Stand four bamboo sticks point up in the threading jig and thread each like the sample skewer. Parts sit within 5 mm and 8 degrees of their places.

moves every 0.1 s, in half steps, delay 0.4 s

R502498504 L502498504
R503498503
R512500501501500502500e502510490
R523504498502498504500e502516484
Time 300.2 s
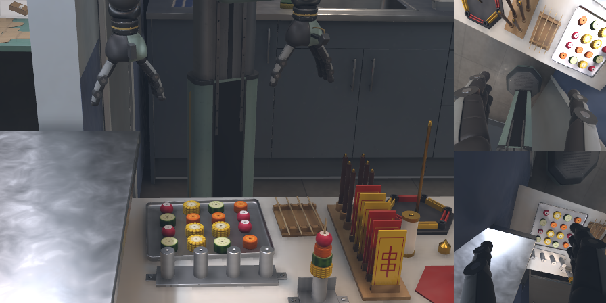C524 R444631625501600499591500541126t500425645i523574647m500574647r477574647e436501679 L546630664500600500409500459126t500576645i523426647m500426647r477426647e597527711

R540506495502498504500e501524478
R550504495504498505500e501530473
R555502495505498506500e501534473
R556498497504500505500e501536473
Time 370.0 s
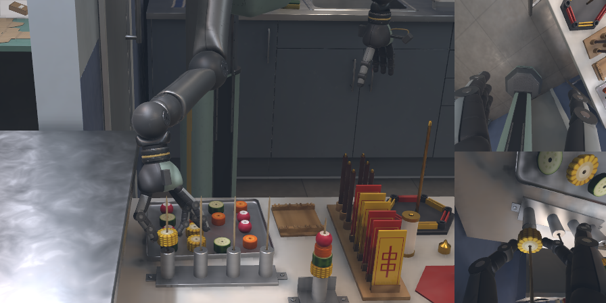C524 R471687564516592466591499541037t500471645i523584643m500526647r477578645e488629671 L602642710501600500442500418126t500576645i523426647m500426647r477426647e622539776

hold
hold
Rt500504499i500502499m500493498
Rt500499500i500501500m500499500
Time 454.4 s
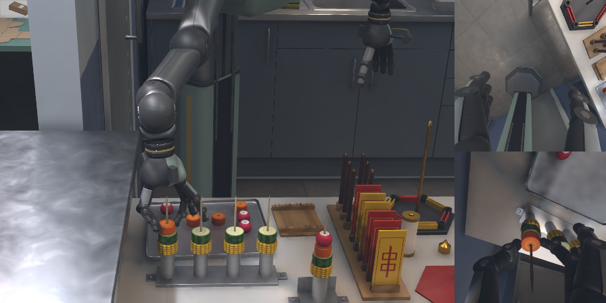C524 R471679564508599489584500554028t500477645i523577645m500523646r477578645e478612659 L602642710501600500442500418126t500576645i523426647m500426647r477426647e622539776

Rt500506498m500490497
Rt500502499m500497499
Rt500499500m500501500
hold
Rt500499500
R502490505t500499500m500501500
R502480505t500496500i500502499m500503500r500502499
R502464504t500495500m500504500
R500450504i500508496m500502500r500508496
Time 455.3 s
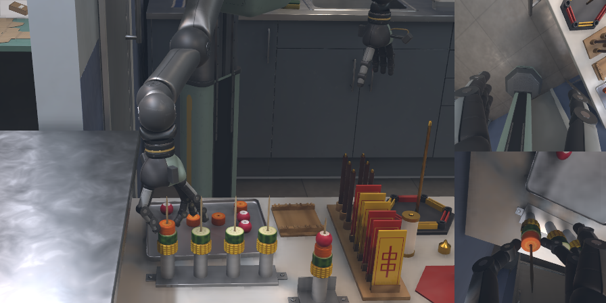C524 R471679564508599489584500554031t500476645i523577645m500524646r477578645e478612659 L602642710501600500442500418126t500576645i523426647m500426647r477426647e622539776

R500446504t500498500i500515492r500514492
R502446504i500514492r500514492
R502444504i500512492r500513491
R502448504i500510493r500510492
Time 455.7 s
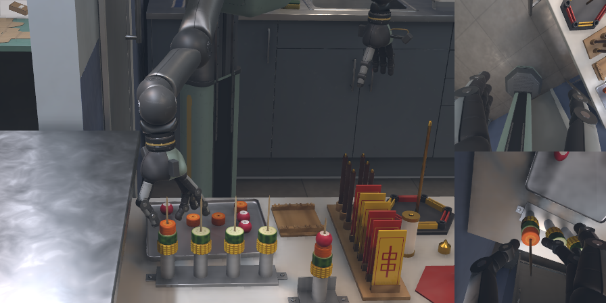C524 R471671564508599489584500554039t500471645i523582642m500528646r477583643e479612659 L602642710501600500442500418126t500576645i523426647m500426647r477426647e622539776

R500466504i500508494r500507494
R500480504500502500500i500505496r500505496
R500480504500508500500i500503498
R501472508501518502500r500501499
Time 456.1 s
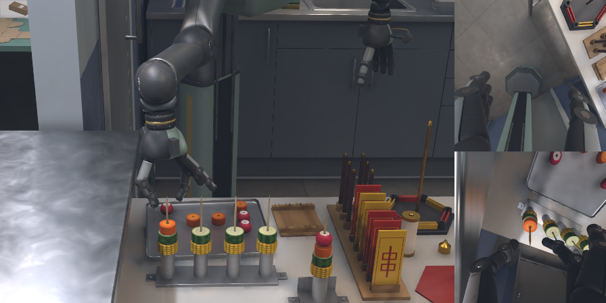C524 R471660563508599488584500554039t500471645i523599632m500528646r477599632e480611658 L602642710501600500442500418126t500576645i523426647m500426647r477426647e622539776

R504470518501528502500
R507476530501538502500
R510500546501544502500i500502498r500503497
R513526562501546502500i500502498
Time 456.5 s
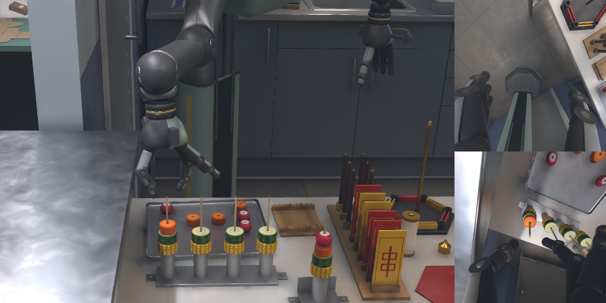C524 R471656564506599488589500546039t500471645i523602630m500528646r477602630e481611658 L602642710501600500442500418126t500576645i523426647m500426647r477426647e622539776

R515548577499546503500
R515560583498546501500
R513566584498546501500
R514568586498548501500
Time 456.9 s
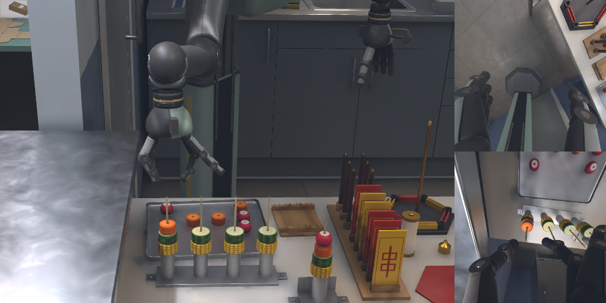C524 R474658575500599487599501514039t500471645i523601631m500528646r477600631e486623666 L602642710500600500442500418126t500576645i523426647m500426647r477426647e622539776

R516566585496548502500
R517566582496548502500
R516568585495546502500
R515564583495546502500
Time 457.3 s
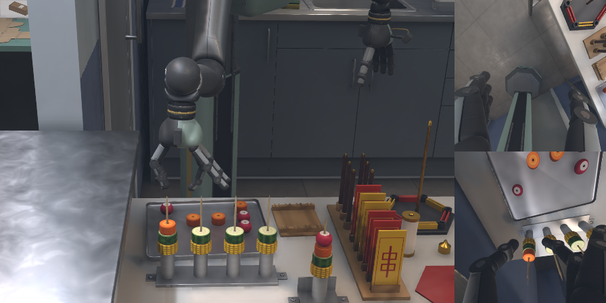C524 R477673593495599486598502478039t500471645i523601631m500528646r477600631e487641684 L602642710501600500442500418126t500576645i523426647m500426647r477426647e621539776

R515560577494544501500
R514556570494540501500
R509542555496530500500
R506528537497520499500
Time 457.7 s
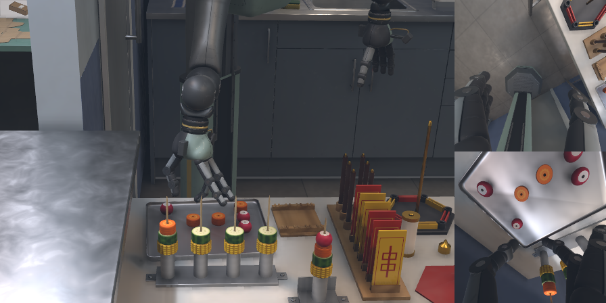C524 R480686608488598485586503449039t500471645i523601631m500528646r477601631e483651705 L602642710500600500442500418126t500576645i523426647m500426647r477426647e621539776

R504514518
R502504510500502500500
hold
hold
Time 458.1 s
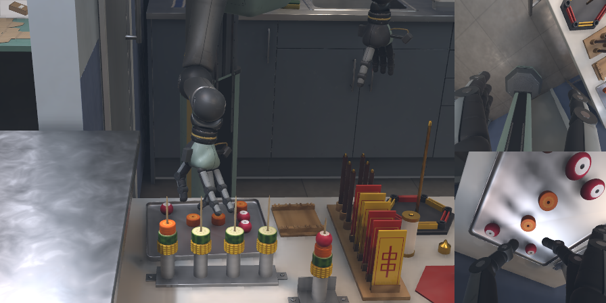C524 R482696620484598485572501430039t500471645i523601631m500528646r477601631e478653717 L602642710501600500442500418126t500576645i523426647m500426647r477426647e621539776

hold
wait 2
R500498500
hold
hold
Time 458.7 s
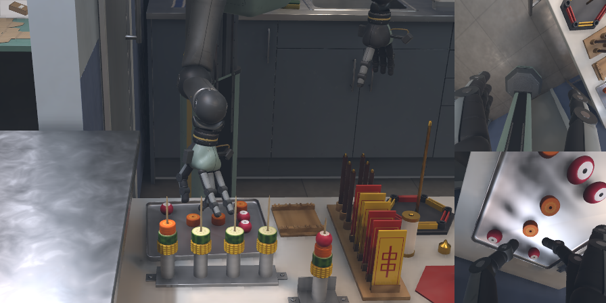C524 R482696621484598485571501430039t500471645i523601631m500528646r477601631e478653718 L602642710501600500442500418126t500576645i523426647m500426647r477426647e621539776

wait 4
R499510503
R499522503498502501500
R499530503
R498534501t500502500i500502498m500499500r500502498
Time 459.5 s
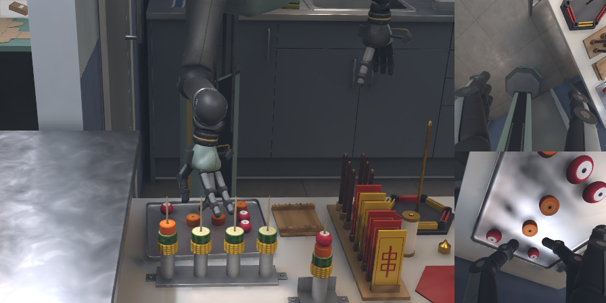C524 R482697620484598485571501430039t500471645i523601631m500528646r477601631e478653718 L602642710501600500442500418126t500576645i523426647m500426647r477426647e621539776

R498530501t500505500m500495500
R499522503t500505500
R499510503t500505500m500495500
R499502503t500505500m500495500
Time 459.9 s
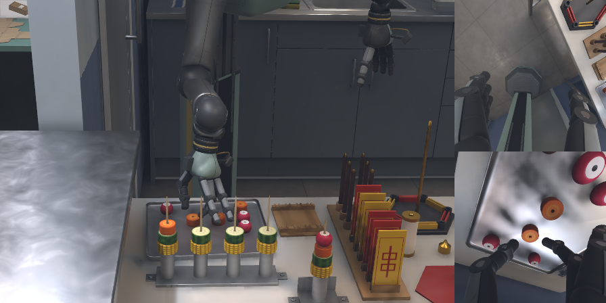C524 R482703620483597485570501429039t500471645i523601631m500527646r477600631e478654719 L602642710501600500442500418126t500576645i523426647m500426647r477426647e621539776

Rt500503499i500502498m500496499
R501500502t500505498i500500499m500491497r500500499
Rt500508497i500497503m500486495r500497503
Ri500494504m500487496r500494504
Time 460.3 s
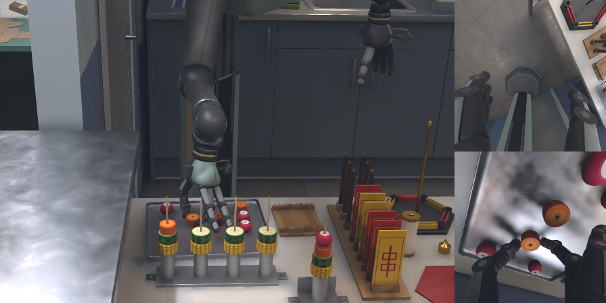C524 R482706620484597485570501429030t500476645i523600632m500524647r477600632e478654719 L602642710501600500442500418126t500576645i523426647m500426647r477426647e621539776

R499498503t500509497i500494504r500494504
R499498503499500498500i500494504r500494504
R499494503i500493504r500493504
R499484503500498500500t500508498i500493504m500487496r500493504
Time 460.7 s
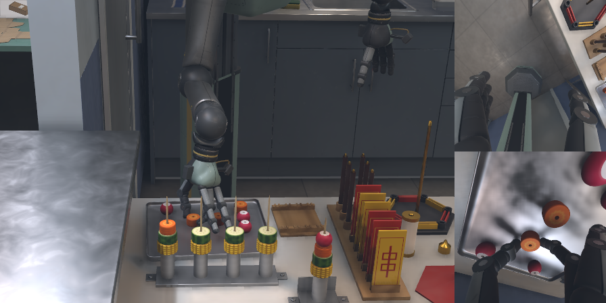C524 R482707620484597485570501429028t500477645i523594636m500522646r477594636e479654719 L602642710501600500442500418126t500576645i523426647m500426647r477426647e621539776

R501470502500496500500i500493504r500493504
R504448498500492500500i500493504r500493504
R509430491502486499500i500493504r500493504
R520418476502480499500e508492459
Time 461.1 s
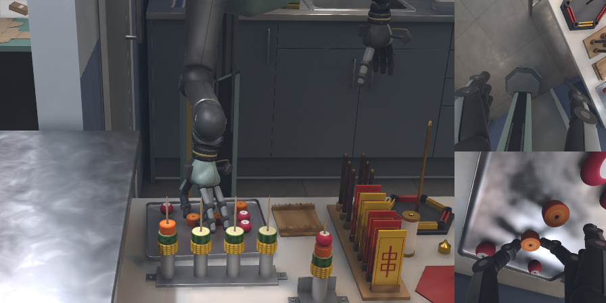C524 R482705620484597484571500430028t500477645i523586641m500522646r477586641e479654719 L602642710501600500442500418126t500576645i523426647m500426647r477426647e621539776

R532416459500476500500
R545422443500472500500
R556428429502472499500
R561434422502472499500
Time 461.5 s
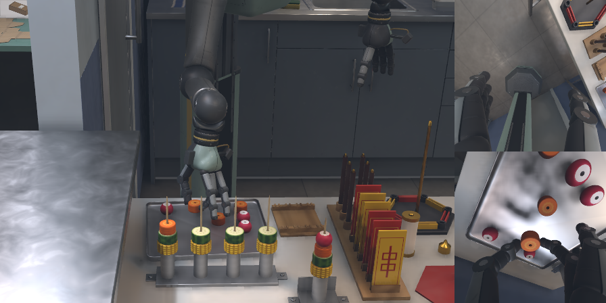C524 R486689616487598483579500439028t500477645i523579645m500522646r477579645e480653715 L602642710501600500442500418126t500576645i523426647m500426647r477426647e621539776

R563436419499472498500
R566434418497470499500
R565436420498472501500
R564434419497472499500
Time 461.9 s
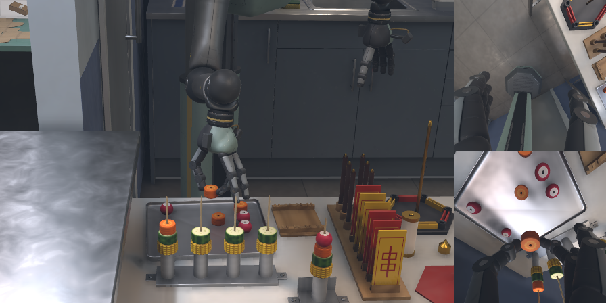C524 R498675600491598482590500457028t500477645i523579645m500522646r477579645e487648698 L602642710501600500442500418126t500576645i523426647m500426647r477426647e621539776

R563438419497472499500
R558442428497474499500
R549448439497478499500
R537462455497482499500
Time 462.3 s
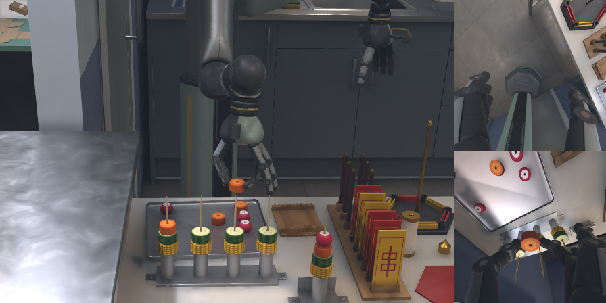C524 R511663583495598480597500475028t500477645i523579645m500522646r477579645e496637679 L602642710501600500442500418126t500576645i523426647m500426647r477426647e621539776

R524472471497488499500
R512484488
R505492498
hold
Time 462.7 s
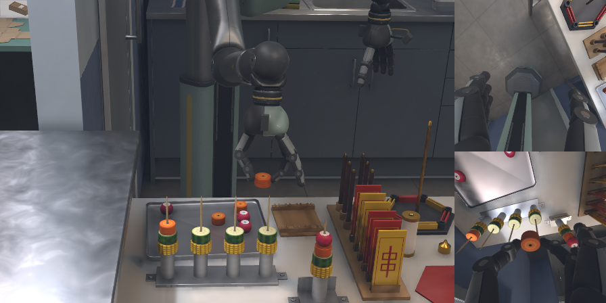C524 R522653569498598479600500492028t500477645i523579645m500522646r477579645e503623666 L602642710501600500442500418126t500576645i523426647m500426647r477426647e621538776

R499498503500498500500
hold
hold
R500496504
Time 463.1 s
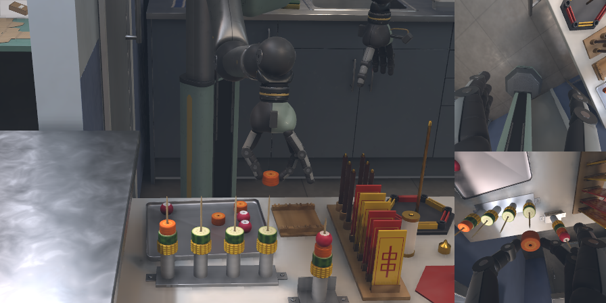C524 R523651567499597478600499494028t500477645i523579645m500522646r477579645e504621665 L602642710501600500442500418126t500576645i523426647m500426647r477426647e621538776

hold
hold
R499496507
hold
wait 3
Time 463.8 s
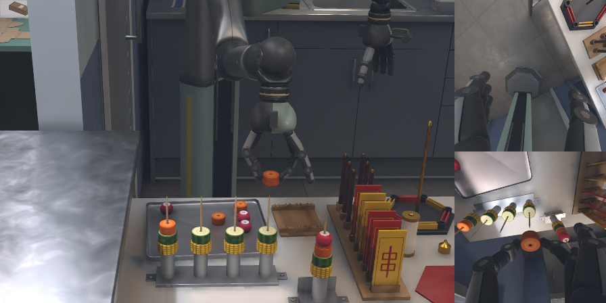C524 R523651567499598478600499495028t500477645i523579645m500522646r477579645e504621665 L602642710501600500442500418126t500576645i523426647m500426647r477426647e621538776

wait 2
R499508503
R499518503498500501500
R499524503
R499522503
R499520503
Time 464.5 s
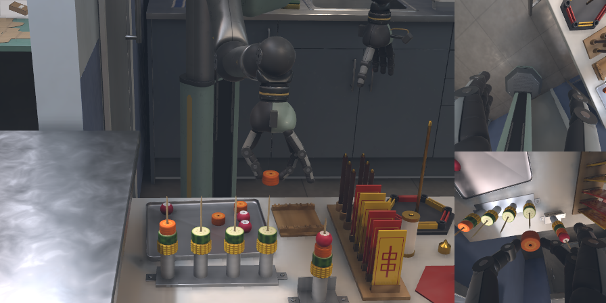C524 R523651567499598478600499495028t500477645i523579645m500522646r477579645e504621665 L602642710501600500442500418126t500576645i523426647m500426647r477426647e621538776

R499518503
R499520503
R499526503
R499534503
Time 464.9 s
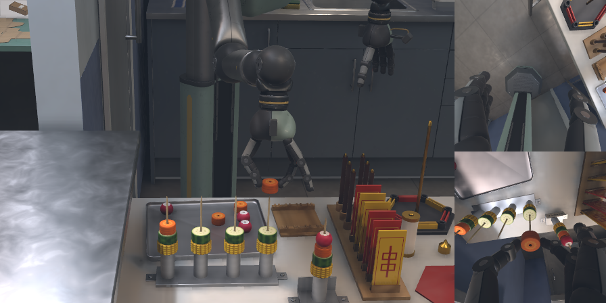C524 R523657567499597477600500495028t500477645i523579645m500522646r477579645e504623666 L602642710501600500442500418126t500576645i523426647m500426647r477426647e621538776

R499540503
R501542502
R501542502
R499544503
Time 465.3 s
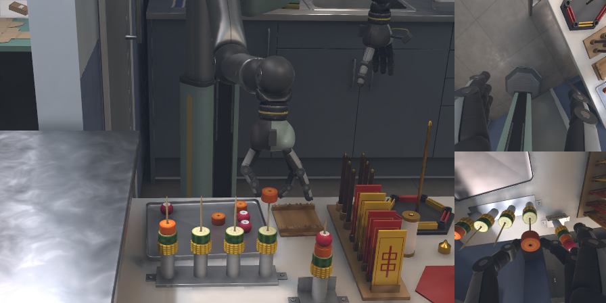C524 R523663567499597477600500495028t500477645i523579645m500522646r477579645e503624667 L602642710501600500442500418126t500576645i523426647m500426647r477426647e621538776

R499540503
R499530503
R499514503
R499504503
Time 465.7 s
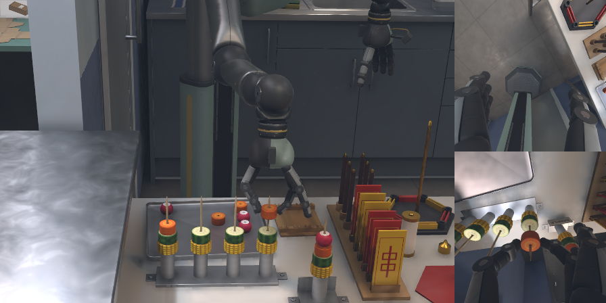C524 R523672566499597477600500495028t500477645i523579645m500522646r477579645e502625668 L602642710501600500442500418126t500576645i523426647m500426647r477426647e621538776

hold
R500496504
hold
Rt500506498m500490497
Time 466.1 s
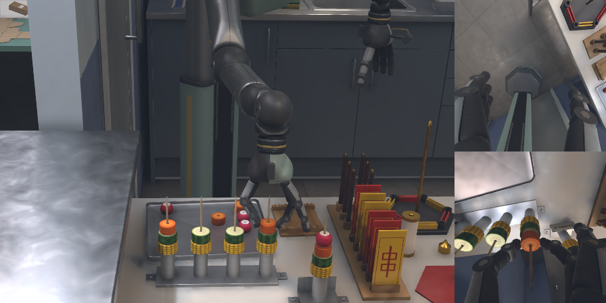C524 R523679566499597477600500495028t500477645i523579645m500522646r477579645e502625668 L602642710501600500442500418126t500576645i523426647m500426647r477426647e621538776

Rt500502499m500497499
R499496503501502502500t500499500m500501500
hold
R500496504500500500500t500499500
R501496506t500499500m500501500
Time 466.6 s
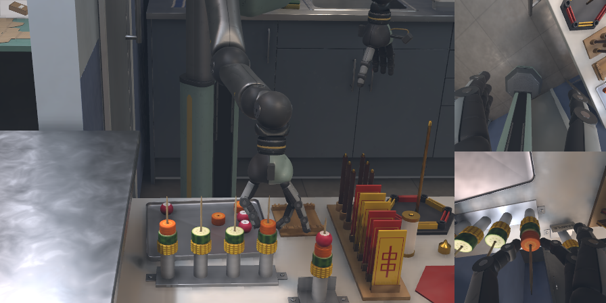C524 R523679566499597477600500495029t500476645i523579645m500523646r477579645e502625668 L602642710501600500442500418126t500576645i523426647m500426647r477426647e621538776

R500494511t500497500m500503500
R497490523500496500500t500497500m500503500
R492490536500492500500t500497500i500506497m500502500r500506497
R483498556500482500500i500514492r500514492
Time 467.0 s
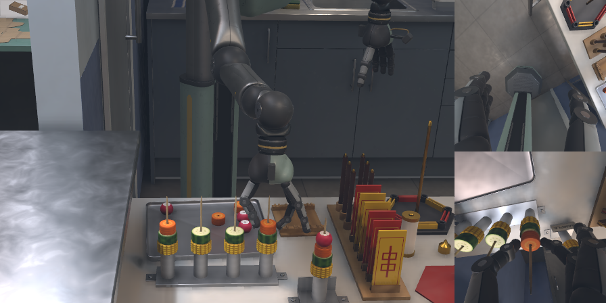C524 R523679566498597478600501494032t500475645i523579645m500524646r477579645e502625668 L602642710501600500442500418126t500576645i523426647m500426647r477426647e621538776

R474506573502472499500i500514492r500514492
R464518586501462497500t500499500i500513491r500513491
R456528592499456498500i500510492r500510492
R450536595499452498500i500509493r500509493
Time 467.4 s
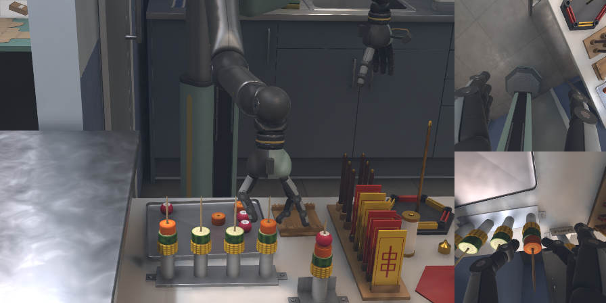C524 R522678574500597478600500502037t500472645i523584642m500527646r477584642e501632674 L602642710500600500442500418126t500576645i523426647m500426647r477426647e621538776

R450536593499452498500
R451536592497452497500i500504497r500504497
R453536591495452498500
R454536588495454498500e545512557
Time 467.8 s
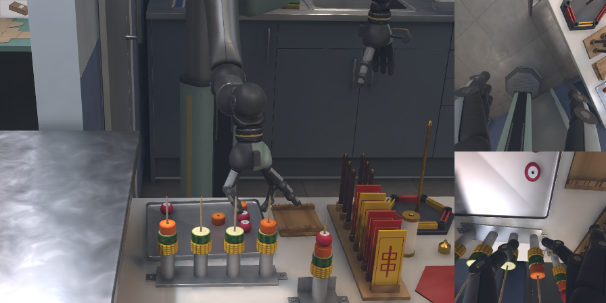C524 R511685595510597479593498537038t500471645i523600631m500527646r477600631e502645693 L602642710501600500442500418126t500576645i523426647m500426647r477426647e621538776

R459530580495460498500
R469524562495468498500
R478516543497478499500
R486508524498488501500
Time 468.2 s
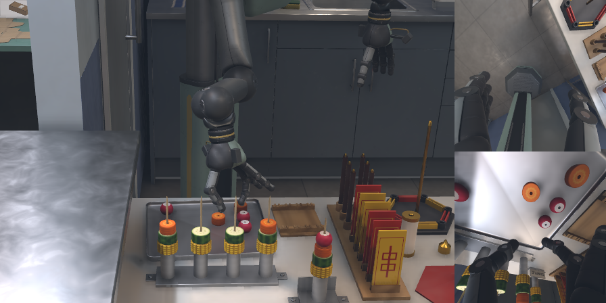C524 R502692613519596480577498564038t500471645i523602629m500527646r477602629e512650708 L602642710501600500442500418126t500576645i523426647m500426647r477426647e621539776

R495500509500494500500
R498498505
R499498503500500500500
R499498503
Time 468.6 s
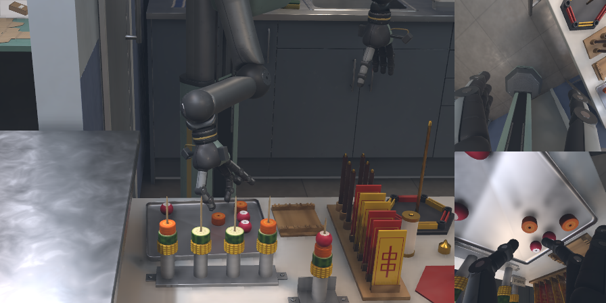C524 R497696622524595481564500577038t500471645i523602630m500527646r477602629e519649712 L602642710501600500442500418126t500576645i523426647m500426647r477426647e621539776

hold
hold
hold
hold
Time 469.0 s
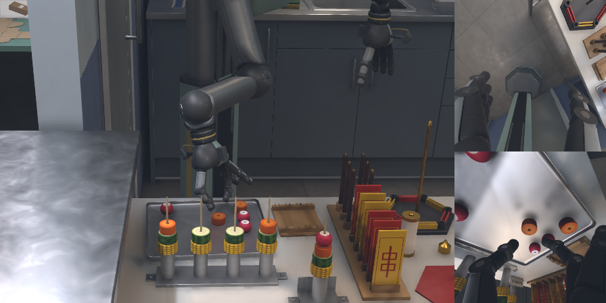C524 R497696623524595481563500578038t500471645i523602630m500527646r477602629e520649711 L602642710501600500442500418126t500576645i523426647m500426647r477426647e621539776

R500498500
hold
hold
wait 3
R499498503
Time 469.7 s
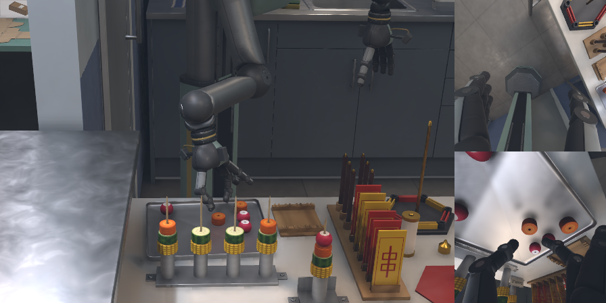C524 R497696622524595481563500578038t500471645i523602630m500527646r477602629e519649711 L602642710501600500442500418126t500576645i523426647m500426647r477426647e621539776

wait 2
R499508503
R499522503
R499532503
R497534503t500502500m500499500
R497528503499500498500t500505500m500495500
R499520503
R501510502t500505500m500495500
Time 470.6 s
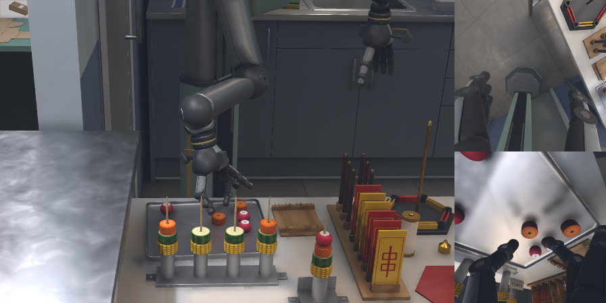C524 R497702623524595481563500578038t500471645i523602630m500527646r477602629e516650713 L602642710501600500442500418126t500576645i523426647m500426647r477426647e621539776

R501504502t500502500m500499500
Rt500503499m500495499
R499500503t500505498i500497502m500490497r500497502
Rt500508498i500493505m500486496r500493506
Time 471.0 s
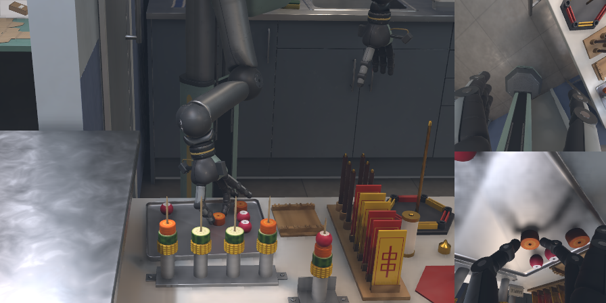C524 R497706623524595481563499578031t500475645i523602630m500523647r477602629e513651714 L602642710501600500442500418126t500576645i523426647m500426647r477426647e621539776

Ri500492507r500492507
Rt500509498i500494504r500493505
Ri500497502r500495504
R499494503i500497502r500495503
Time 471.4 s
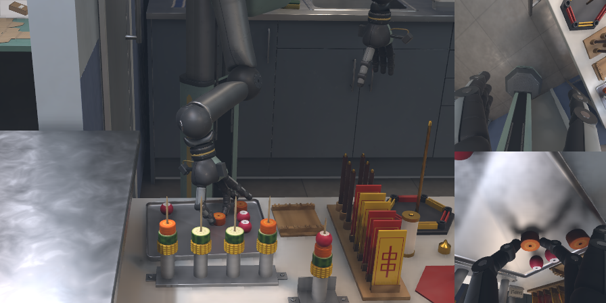C524 R497707622524595481563499578028t500476645i523595636m500522646r477596635e513651714 L602642710501600500442500418126t500576645i523426647m500426647r477426647e621539776

R499482503i500494504r500495503
R501466502
R502444495r500495503
R502424486
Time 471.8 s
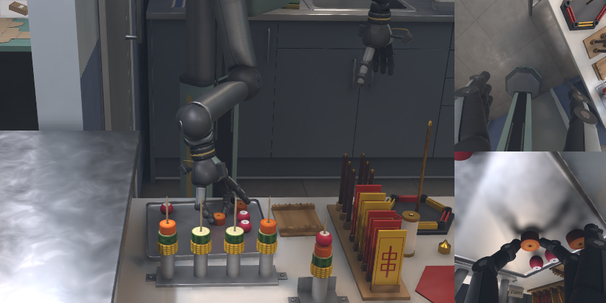C524 R497706623524595481563499578028t500476645i523591639m500522646r477591639e513651714 L602642710501600500442500418126t500576645i523426647m500426647r477426647e621539776

R504414465
R509412446
R512414424
R514422408
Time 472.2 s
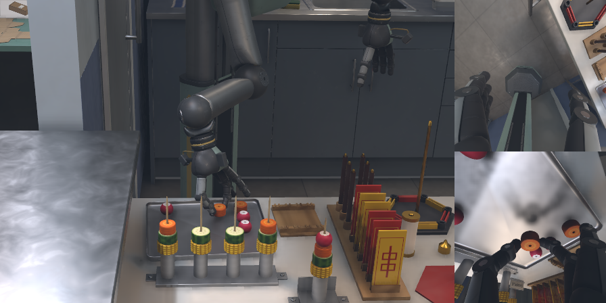C524 R498693620525595481563499578028t500476645i523586642m500522646r477584643e520648709 L602642710501600500442500418126t500576645i523426647m500426647r477426647e621539776

R517426400
R518426398
R518426398
R516426399
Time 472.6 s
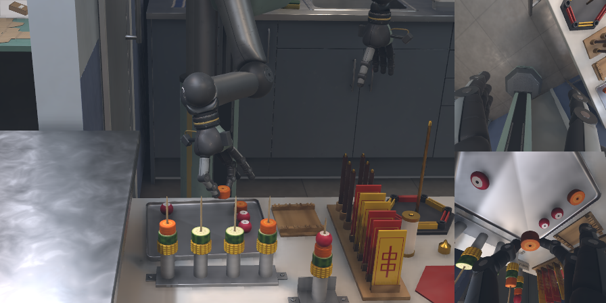C524 R500676602524595481563499578028t500476645i523585642m500522646r477584643e518642693 L602642710501600500442500418126t500576645i523426647m500426647r477426647e621539776

R515432406
R514442419
R511456440
R506466460
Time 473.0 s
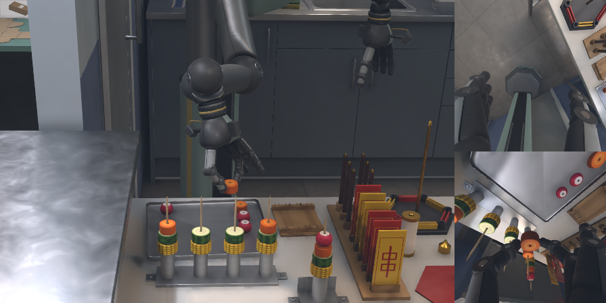C524 R504661579524595482563499578028t500476645i523585642m500522646r477584643e509631674 L602642710501600500442500418126t500576645i523426647m500426647r477426647e621539776

R503482483
R502490495
hold
hold
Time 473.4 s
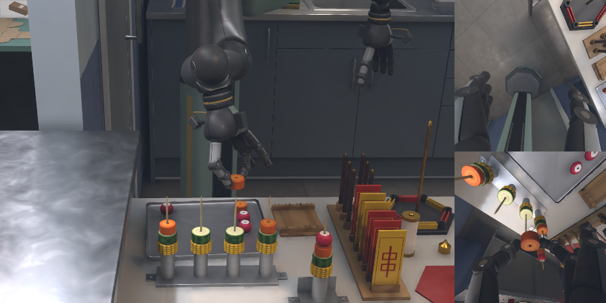C524 R506652566524595482563499578028t500476645i523585642m500522646r477584643e502619663 L602642710501600500442500418126t500576645i523426647m500426647r477426647e622539776

hold
hold
hold
R499496507
hold
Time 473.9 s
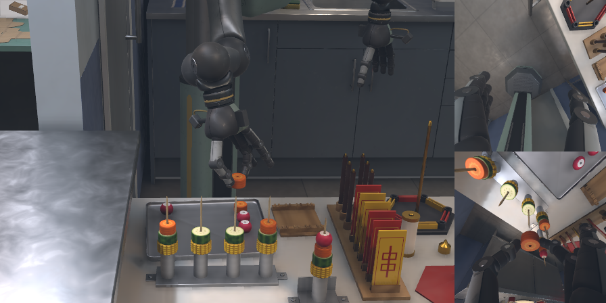C524 R506652566524595481563499578028t500476645i523585642m500522646r477584643e502618662 L602642710501600500442500418126t500576645i523426647m500426647r477426647e622539776

R500496504
hold
hold
hold
hold
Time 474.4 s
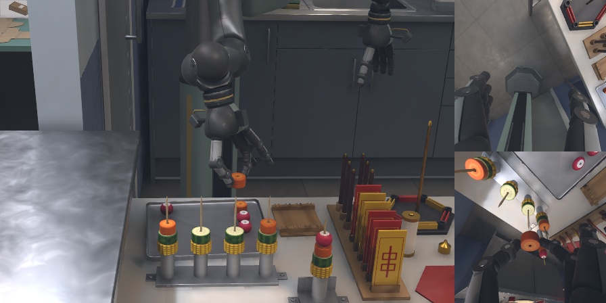C524 R506652566524595481563499578028t500476645i523585642m500522646r477584643e502618662 L602642710501600500442500418126t500576645i523426647m500426647r477426647e621539776

hold
R499506503
R498514501
R498518501500498500500
R497518503
R499518503
R500518504
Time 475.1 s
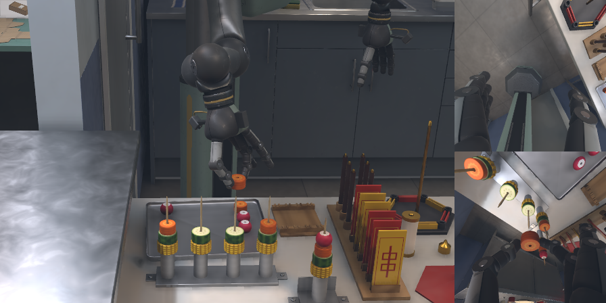C524 R506654566524595481563499578028t500476645i523585642m500522646r477584643e501619662 L602642710501600500442500418126t500576645i523426647m500426647r477426647e621539776

R500520504
R500524504
R499532503
R499540503
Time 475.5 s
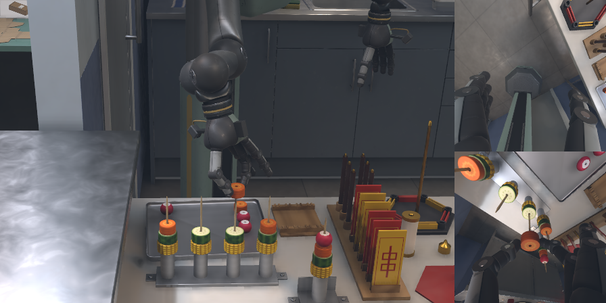C524 R506659566524595481562499578028t500476645i523585642m500522646r477584643e500620663 L602642710501600500442500418126t500576645i523426647m500426647r477426647e622539776

R497544503
R497542503
R499542503
R499540503498500501500
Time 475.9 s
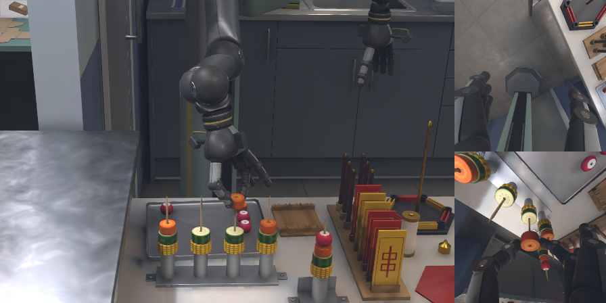C524 R506668566524595482562499578028t500476645i523585642m500522646r477584643e498621664 L602642710501600500442500418126t500576645i523426647m500426647r477426647e622539776

R500528504
R500516504
hold
hold
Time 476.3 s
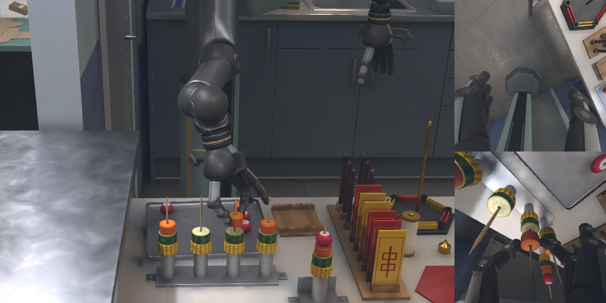C524 R505677566524595481562500578028t500476645i523585642m500522646r477584643e495623665 L602642710501600500442500418126t500576645i523426647m500426647r477426647e622539776

hold
Rt500506498m500490497r500499500
Rt500502499m500497499
Rt500499500m500501500r500501500
